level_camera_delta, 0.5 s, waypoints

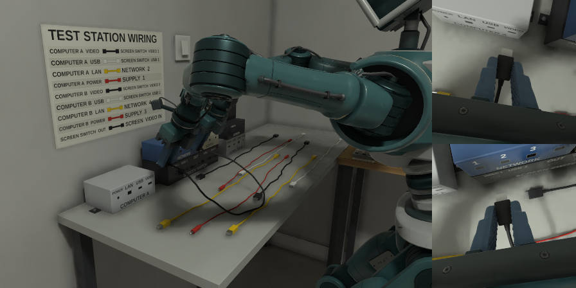R -55 284 984, -42 87 26, 53 0 85, 19. L -134 293 864, -41 87 26, 54 1 84, 19. Base. Camera 420, 0 27 96, 100 -1 0

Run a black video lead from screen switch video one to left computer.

R481536512500500500481 L486529508500500500481 B500500500
